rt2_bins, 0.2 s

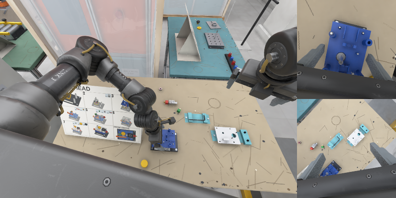R 431 -219 1260, 35 -23 -91, -38 -92 8, 110. L 351 8 925, 7 -36 -93, -98 -19 0, 102. Base. Head 14 55. Camera 120 18 1575, 55 14 -82, 25 -97 0

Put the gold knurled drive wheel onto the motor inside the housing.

0 128 128 128 128 128 128 1 127 128 136 128 128 128 19 128 128 128 128 128
